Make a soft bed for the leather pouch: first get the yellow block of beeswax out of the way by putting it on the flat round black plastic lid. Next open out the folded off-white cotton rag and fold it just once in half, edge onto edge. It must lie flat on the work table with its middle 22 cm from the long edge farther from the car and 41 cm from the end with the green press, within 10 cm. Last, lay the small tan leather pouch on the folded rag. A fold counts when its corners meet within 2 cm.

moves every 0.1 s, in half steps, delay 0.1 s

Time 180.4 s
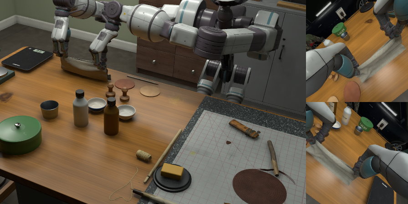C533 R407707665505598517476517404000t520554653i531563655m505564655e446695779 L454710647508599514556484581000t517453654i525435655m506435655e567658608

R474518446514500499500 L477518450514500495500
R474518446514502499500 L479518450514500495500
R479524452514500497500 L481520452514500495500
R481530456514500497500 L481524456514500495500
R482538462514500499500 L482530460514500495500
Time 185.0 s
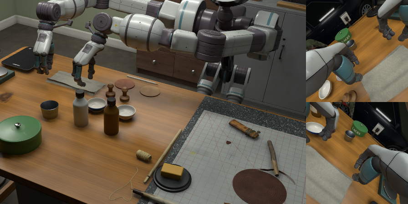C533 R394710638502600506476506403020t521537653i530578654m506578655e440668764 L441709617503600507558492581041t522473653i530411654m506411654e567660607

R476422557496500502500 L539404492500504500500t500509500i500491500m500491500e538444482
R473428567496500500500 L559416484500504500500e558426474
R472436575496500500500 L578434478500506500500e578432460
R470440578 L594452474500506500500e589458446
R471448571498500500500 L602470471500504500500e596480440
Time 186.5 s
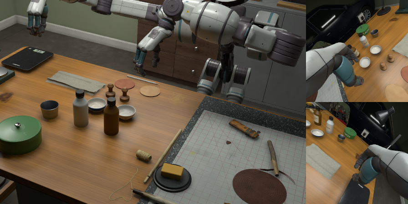C533 R382681668500600500476500403020t521537653i530578654m506578655e443680774 L509684597502600504567496575062t521483653i530401654m506401654e632645577

L605506465500504498500e609522487
L603506465500504498500e610522492
R500500500 L603506465500504498500e610520498
L605508465500504498500e613522504
L605506465500504500500e614520512
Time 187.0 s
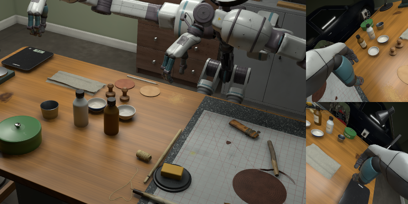C533 R382681668500600500475500403020t521537653i530578654m506578655e443680774 L536685588501600502569497572062t521483653i530401654m506401654e661650574

L605506465
L603504465500502500500
L601504467500504498500
L603506467500504498500e610524535
L603510465500504500500
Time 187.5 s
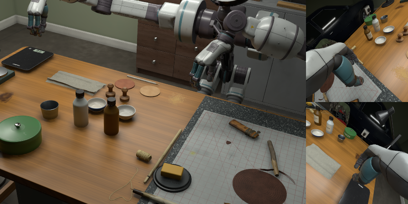C533 R382681668500600500476500403020t521537653i530578654m506578655e443680774 L564686579501600502572498570062t521483653i530401654m506401654e691657579

L603516465500504500500
L599528465500504500500
L593540466500504498500e592536551
L587552467498504500500e586536555
L581560467498504500500e582536558
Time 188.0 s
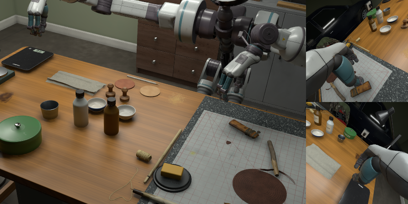C533 R382681668500600500476500403020t521537653i530578654m506578655e443680774 L589693570500600501574499567062t521483653i530401654m506401654e718667591

L571566470
L560562474500502500500
L542550481
L529538487500502500500
L514520495
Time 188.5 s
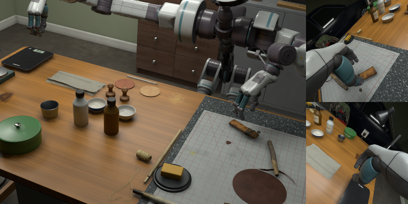C533 R382681668500600500475500403020t521537653i530578654m506578655e443680774 L605708563500600500576500565062t521483653i530401654m506401654e735675603

hold
hold
L504522500500498498500
L508544501500496500500
L510560501500494500500
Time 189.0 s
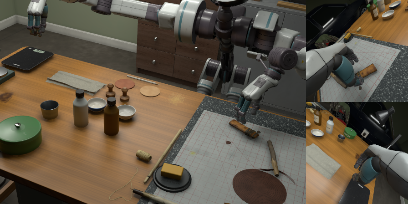C533 R382681668500600500475500403020t521537653i530578654m506578655e443680774 L607713563500600500576500565062t521483653i530401654m506401654e737677605

L508560499
L504554500500498500500e507508507
L500542500
L500524500
hold
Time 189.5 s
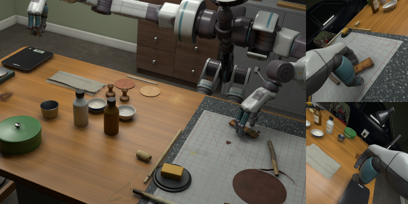C533 R382681668500600500475500403020t521537653i530578654m506578655e443680774 L608726563500600500574500567062t521483653i530401654m506401654e739680607

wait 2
Lt500496500i500502500m500502500
Lt500493500i500505500m500505500
Lt500490500i500508500m500508500
Lt500489500i500510500m500510500
Lt500490500i500511500m500511500
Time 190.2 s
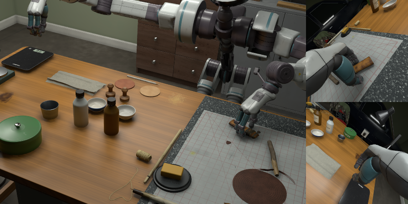C533 R382681668500600500475500403020t521537653i530578654m506578655e443680774 L608726563500600500574500567051t522477653i530405655m506405654e739680607

Lt500491500i500511500m500511500
Lt500491500i500511500m500511500
Lt500498499i500501499m500501499
Lt501490497i500505498m500502498
Lt501482495i500509497m500503498
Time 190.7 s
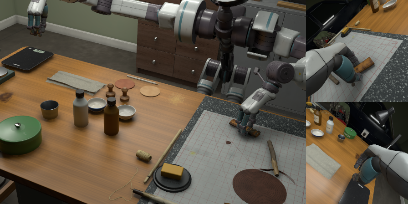C533 R382681668500600500475500403020t521537653i530578654m506578655e443680774 L608726563500600500574500567032t522470654i530417655m506417655e739680607

Lt501480495i500511497m500506498
Lt501480495i500513497m501508498
Li499514496
Lt502482495m500508497
hold
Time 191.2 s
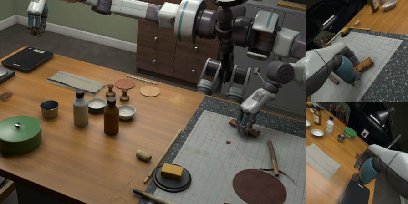C533 R382681668500600500475500403020t521537653i530578654m506578655e443680774 L608726563500600500574500567027t521465653i530418654m506417654e739680607

L498496500
L498478502
L496454502
L494426503
L490406505
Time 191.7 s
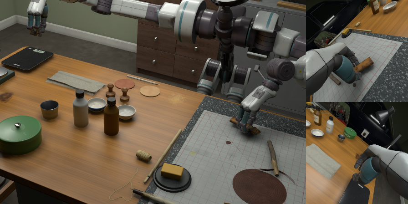C533 R382681668500600500475500403020t521537653i530578654m506578655e443680774 L608722563500600500574500567026t521465653i529419654m505418654e739679607

L485394508e478464478
L477392508e469462471
L459400516e456460462
L438418527e441458452
L419442535
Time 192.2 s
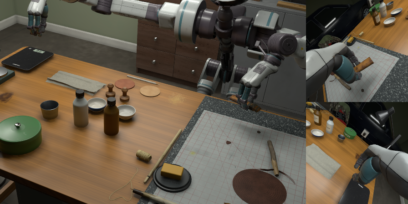C533 R382681668500600500475500403020t521537653i530578654m506578655e443680774 L601694566500600500574500567026t521465653i529419654m505418654e729669598

L404466542
L398486545
L396496545e402470446
L398500547e402470452
L398502547e399472456
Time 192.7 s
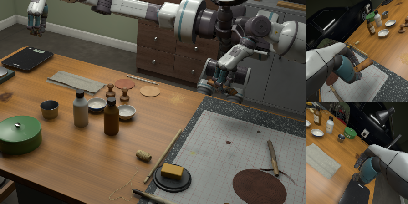C533 R382681668500600500475500403020t521537653i530578654m506578655e443680774 L578687576500600500574500567026t521465653i529419654m505418654e709662586

L396500547e397472461
L396502547e390474465
L396500545e390474471
L398502545e389476477
L398500545e385482482
